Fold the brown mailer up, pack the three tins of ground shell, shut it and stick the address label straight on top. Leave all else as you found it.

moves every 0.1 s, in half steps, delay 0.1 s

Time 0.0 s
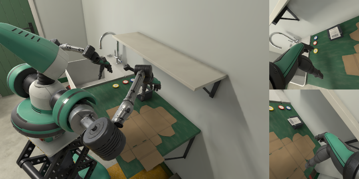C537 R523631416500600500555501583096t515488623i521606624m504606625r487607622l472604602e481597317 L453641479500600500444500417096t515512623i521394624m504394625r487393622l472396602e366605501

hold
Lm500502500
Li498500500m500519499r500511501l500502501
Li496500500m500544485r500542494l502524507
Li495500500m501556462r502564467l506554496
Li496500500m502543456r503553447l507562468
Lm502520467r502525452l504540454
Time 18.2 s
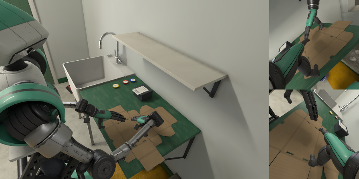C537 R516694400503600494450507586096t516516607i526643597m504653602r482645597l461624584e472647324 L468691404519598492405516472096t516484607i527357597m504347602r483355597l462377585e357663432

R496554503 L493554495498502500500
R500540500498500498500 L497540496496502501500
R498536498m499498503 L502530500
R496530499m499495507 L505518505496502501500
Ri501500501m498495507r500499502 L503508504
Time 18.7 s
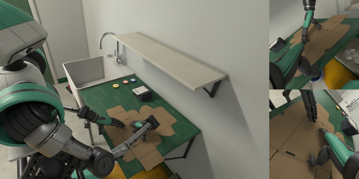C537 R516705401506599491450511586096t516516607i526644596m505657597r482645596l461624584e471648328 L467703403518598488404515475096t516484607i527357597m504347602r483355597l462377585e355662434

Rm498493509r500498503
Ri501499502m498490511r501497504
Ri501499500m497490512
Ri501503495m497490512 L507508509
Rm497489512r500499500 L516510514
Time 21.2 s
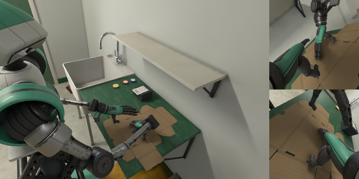C537 R516705402507599491450511586096t516515607i527644596m504657596r482645598l461624584e471648328 L490689418540591505409541490096t516484607i527357597m504347602r483355597l462377585e369661441

L517524510
L487484492499500494500
L453460472502496486500
L425462456503484480500
L429476459502480482500
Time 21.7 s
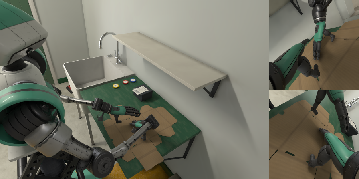C537 R516705402507599491450511586096t516515607i527644596m504657596r482645598l461624584e471648328 L491691418539592504409539491096t516484607i527357597m504347602r483355597l462377585e369661442

L461488477
hold
L504502502500500500500
L504504502
hold
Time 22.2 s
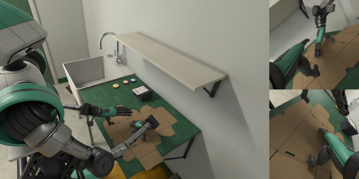C537 R516705402507599491450511586096t516515607i527644596m504657596r482645598l461624584e471648328 L481687413546588509413547483096t516484607i527357597m504347602r483355597l462377585e358663432

L498500500499498504500
R497530496 L472494484496494518500e496500498
L446496469488492533500e491502489
R497532496 L438530466475496539500
L447568473463502538500
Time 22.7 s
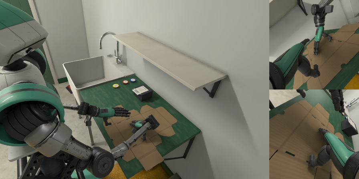C537 R516705402507599491450511586096t516515607i527644596m504657596r482645598l461624584e471648328 L475686410536593507410537479096t516484607i527357597m504347602r483355597l462377585e356663431

L470582486471504524500
L490570497484502512500
L502550502493502505500
L507532505494504503500
L517518510
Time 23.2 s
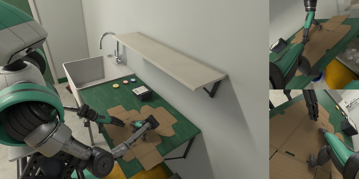C537 R516705402507599492450511586096t516515607i527645596m504657596r482645598l461624584e471648328 L467702405519598488404515476096t516484607i527357597m504347602r483355597l462377585e354663432

L522512515
L526512517
L524510515
L519498512502500496500
L513486510503500490500
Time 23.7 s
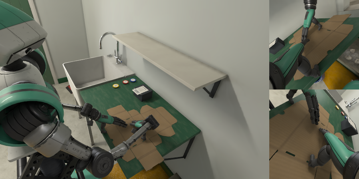C537 R516705402507599492450511586096t515515607i527645596m504657596r482645598l461624584e471648328 L470703407517597486404514477096t517485607i527357597m504347602r483355597l462377585e357663434

L511476509504502482500
L509468509505502476500
L511466509510502473500
L513466510512500469500
L515466510514500468500
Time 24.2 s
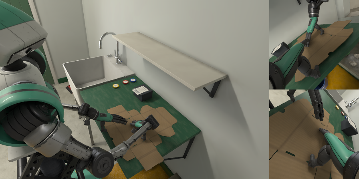C537 R516705402507599492450511586096t516515607i527645596m504657596r482645598l461624584e471648328 L472697408534594491407531479096t517485607i527357597m504347602r483355597l462377585e351662433

L513468508514500468500
L521466511515498474500
L530468518516496482500e506504483
L543474524515496494500
L553484529511498506500
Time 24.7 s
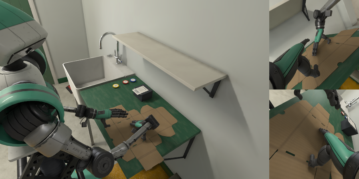C537 R516705402507599492450511586096t516515607i527645596m504657596r482645598l461624584e471648328 L477688411554584504417553483096t516484607i527357597m504347602r483355597l462377585e350662428

L560494534506504517500
L564506536503512523500
L562522536499514522500
L558538534497512520500
L547546528498506518500
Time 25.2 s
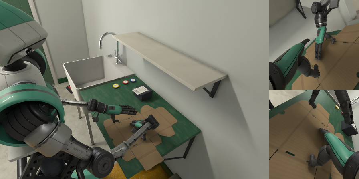C537 R516705402507599491450511586096t516515607i527645596m504657596r482645598l461624584e471648328 L489688418543590505410543491096t516484607i527357597m504347602r483355597l462377585e366662439

L532540520498502512500
L502504500500500500500
L472468482501498490500
L438458462502490482500
L421470456503480480500e400512429
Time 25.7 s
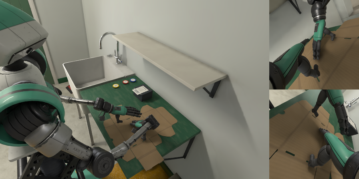C537 R516705402507599491450511586096t516515607i527645596m504657596r482645598l461624584e471648328 L493692420538592503408538493096t516484607i527357597m504347602r483355597l462377585e371661441

L442484466502484486500
L479494487501492494500
L502502502
hold
hold
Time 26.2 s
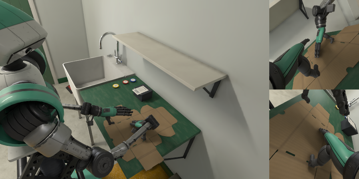C537 R516705402507599491450511586096t516515607i527645596m504657596r482645598l461624584e471648328 L482687414546588509413547485096t516484607i527357597m504347602r483355597l462377585e357663431

hold
hold
L508504503
hold
hold
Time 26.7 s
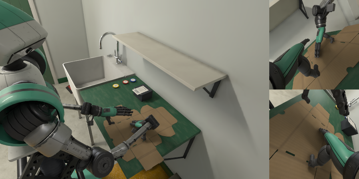C537 R516705402507599491450511586096t516515607i527645596m504657596r482645598l461624584e471648328 L482687414546588509413547485096t516484607i527357597m504347602r483355597l462377585e357663431

hold
L472496484496494518500
L442496468488490533500
L434526461475494541500
L447566471463502538500
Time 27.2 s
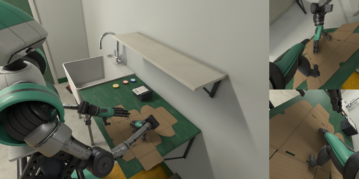C537 R516705402507599492450511586096t516515607i527645596m504657596r482645598l461624584e471648328 L474687410534594505408534479096t516484607i527357597m504347602r483355597l462377585e356663429

L468582484470504526500
L488572496484502512500
L502550500493502505500
L508534503494504503500
L515518510
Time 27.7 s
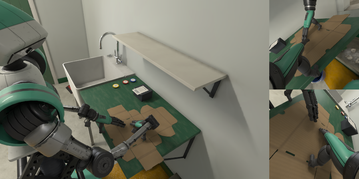C537 R516705402507599492450511586096t516515607i527645596m504657596r482645598l461624584e471648328 L467703406518597487404515477096t516484607i527357597m504347602r483355597l462377585e354663430

L522514515
L526514517
L524512517
L518500514502500496500
L515488512503500490500
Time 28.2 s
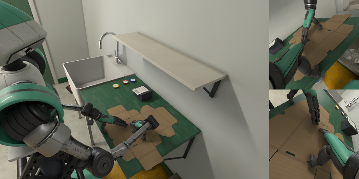C537 R516705402507599492451511586096t515515607i526645596m503657596r482645598l461624584e471648328 L470703407517598485403513478096t518486607i527357597m504347602r483355597l462377585e357663431

L513478510504502482500
L511470507507502477500
L511466507510502471500
L513464508510500467500
L517462510513500465500
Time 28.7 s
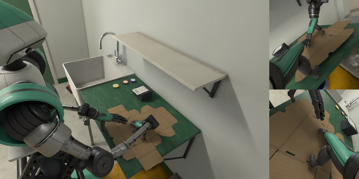C537 R516705402507599492451511586096t516515607i526645596m503657596r481645598l461624584e471648328 L471698408533594490407531480096t518488609i527357597m504347602r483355597l462377585e352662431

L523462513517500466500
L528466516518498472500e493500479
L532470516516496482500e508504483
L542474521513498494500e532508500
L553482529511498506500e556510519
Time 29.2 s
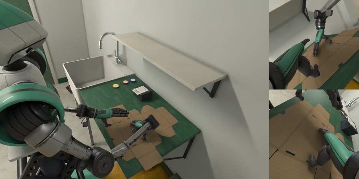C537 R516705402507599491451511586096t516515607i526645596m503657596r481645598l461624584e471648328 L478688412554584503417553484096t516484607i527357597m504347602r483355597l462377585e348662426

L560494534508504517500e574506550
L564504534503510523500
L562522536499514522500
L556536533497512520500
L545546528498506516500
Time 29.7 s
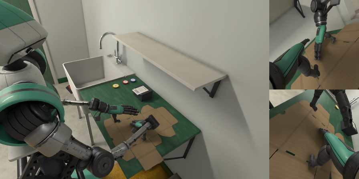C537 R516705402507599491451511586096t516515607i526645596m503657596r481645598l461624584e471648328 L491690419541591504409541492096t516484607i527357597m504347602r483355597l462377585e366662437

L532540518498502512500
L502506500500500502500
L474466483501498490500
L436458464502490482500
L419468455503482480500
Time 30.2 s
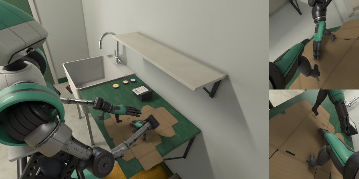C537 R516705402507599491451511586096t516515607i526645596m503657596r481645598l461624584e471648328 L492691420539592503408540493096t516484607i527357597m504347602r483355597l462377585e371662440

L442484466500484486500
L477494487501492494500
hold
hold
hold
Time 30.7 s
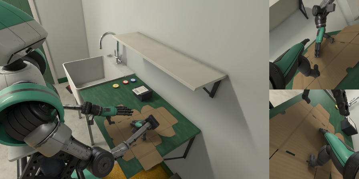C537 R516705402507599491451511586096t516515607i526645596m503657596r481645598l461624584e471648328 L482687415546588508413547486096t516484607i527357597m504347602r483355597l462377585e356663428

L472496484496494518500
L442496468489490535500e486500484
L434528463475496541500
L447568473465502538500
L468582486470504526500
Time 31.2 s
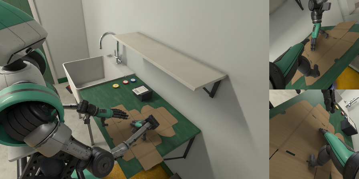C537 R516705402507599492451511586096t516516607i526645596m503657596r481645598l461624584e471648328 L471691409527596499406526479096t516484607i527357597m504347602r483355597l462377585e354663426

L488570496484502512500
L502550502493502505500
L508534503494504503500
L517518510
L522514515
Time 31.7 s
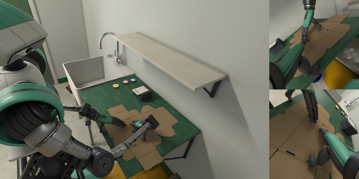C537 R516705402507599492451511586096t516515607i526645596m503657596r481645598l461624584e471648328 L468703407518597486403514479096t516484607i527357597m504347602r483355597l462377585e353663429

L526514517
L524512515
L517500512502500496500
L513488510503500490500
L513478510504500482500
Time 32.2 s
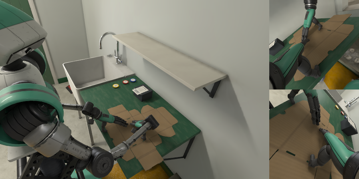C537 R516705402507599492451511587096t515515607i526645596m502657596r481645598l461624584e471648328 L471703408518597486403515479096t519487608i527357597m504347602r483355597l462377585e356663430

L511468509505502476500
L511466507508502469500
L513464508512502467500
L517464510515500466500
L523462513515498466500
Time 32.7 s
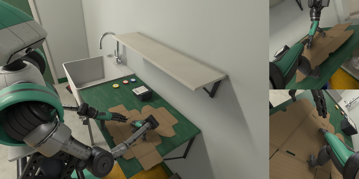C537 R516705402507599492451511587096t515516607i526645596m502657596r481645598l461624584e471648328 L472696409538592492408536482096t518489609i527357597m504347602r483355597l462377585e350662429

L528466514516498472500
L532468516517498480500
L544474522515498494500
L553482529511498506500e558510536
L560494532508504517500e578508569
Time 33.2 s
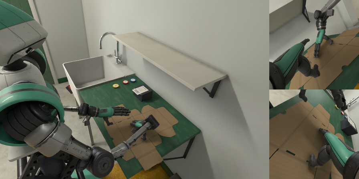C537 R516705402507599492451511587096t516516607i526645596m502657596r481645598l461624584e471648328 L480687414553585504416553487096t516484607i527357597m504347602r483355597l462377585e350662424

L562506534503510523500
L562522534499512522500
L558536532497512520500
L547544524498508516500
L532538518498502512500
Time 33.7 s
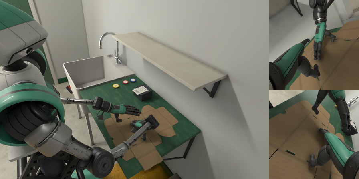C537 R516705402507599492451511587096t516516607i526645596m502657596r481645598l461624584e471648328 L494692421538592502408538495096t516484607i527357597m504347602r483355597l462377585e370662439

L502504500500500502500
L472468484501498490500
L436458464502490482500
L419468455501480480500
L440484466500484486500
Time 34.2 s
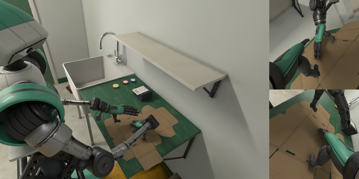C537 R516705403507599491451511587096t516516607i526645596m502657596r481645598l461624584e471648328 L488689418542590504410543492096t516484607i527357597m504347602r483355597l462377585e367663437

L477494489501492494500
hold
L506502503
hold
L485498490499498510500
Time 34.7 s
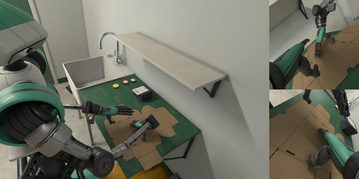C537 R516705402507599492451511587096t516516607i526645596m502657596r481645598l461624584e471648328 L483687415546588507413547487096t516484607i527357597m504347602r483355597l462377585e357663428

L455492476495492526500e489498493
L436510468483492538500e486498500
L437552470469498540500e484496512
L456580480466502532500
L479578493477502519500
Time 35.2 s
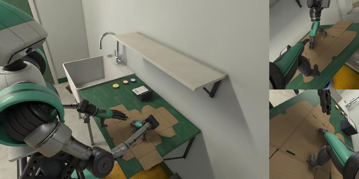C537 R516705402507599492451511587096t516516607i526645596m502657596r481645598l461624584e471648328 L469693409524597495405522479096t516484607i527357597m504347602r483355597l462377585e354663428

L496560498489504509500
L506542501496504503500
L513524508498504504500
L521512513498502502500
L524514515
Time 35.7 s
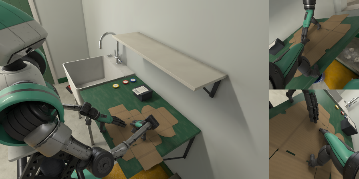C537 R516705402507599492451511587096t515516607i526645596m501657596r481645598l461624584e471648328 L468703408517598486403514481096t517484607i527357597m504347602r483355597l462377585e354663431

L524514515
L520514515
L515514512
hold
Ri502499500m506494508r503500500
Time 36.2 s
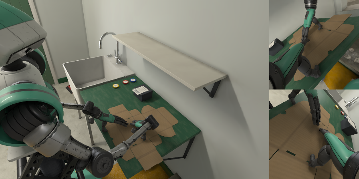C537 R516705402507599492451511587096t515516607i526645596m501657596r481645598l461624584e471648328 L471703409516598485403513481096t519486607i527357597m504347602r483355597l462377585e357663432

Ri503500499m509495507r505500499
Ri504500499m511495507r506500499
Ri503498501m511493509r506499500 L515512510
Ri501497504m511490512r503499502 L519512512
Ri499497505m511490512r500498504 L521512513
L521512513
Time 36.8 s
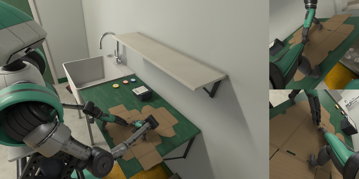C537 R516705402508599491452511587096t515516607i529644595m503659595r486645596l461624584e471648328 L471703409516598485403513481096t519488608i527357597m504347602r483355597l462377585e358663432

hold
Ri497502497m502499501r493503495 L519512512
Ri495504495m502501498r490503495
Ri494504494m503502497r489503495
Ri496503495m505497503r491503495
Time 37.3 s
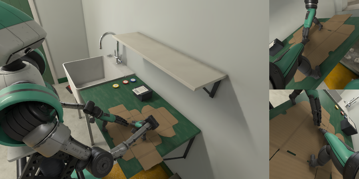C537 R515705402507599491451511587096t513516607i526645595m503659595r481646597l461624584e471648328 L472703410516598485403513481096t520489608i527357597m504347602r483355597l462377585e359663432

Ri501501498m507492511r497503495 L517510510
Ri506503495m507490512r504504495 L517506510
L515502510
Ri504501498m499494508r507499502 L515498510503500494500
Rm498490512 L513494510503500492500
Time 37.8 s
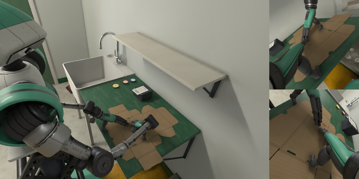C537 R516705402508599490451512586096t514516607i527647592m505659594r478650590l461624584e471648328 L472703410516598485403513481096t520490609i527357597m504347602r483355597l462377585e358663432

Ri499500500m498490512r503496505 L511488506503500490500
Ri499503496m501490512r501496505 L512482504504500486500
Ri498504494m503490512 L511478506504500482500
Rm505490512r500496505 L513474506505498476500
L513470508508498471500
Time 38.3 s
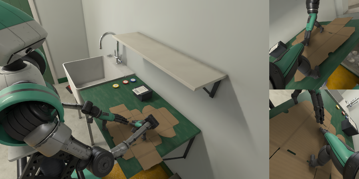C537 R516705402508599491450512586096t514516607i527648591m502659595r482647595l461624584e471648328 L472700410524596487404521481096t517489609i527357597m504347602r483355597l462377585e355663432

L515468506512498467500
L515466508515498466500
L515472506512498473500
L508486503508498487500
L504496501
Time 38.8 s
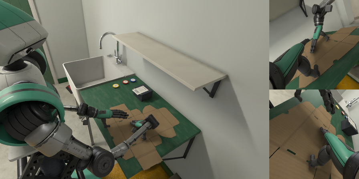C537 R516705403508599491450512586096t515516607i526649590m502658595r482646596l461624584e471648328 L475692412549587497414548483096t516484607i527357597m504347602r483355597l462377585e347662425

L502502500500500500500
hold
L504502502
L502504502499500506500
L488516498490502533500
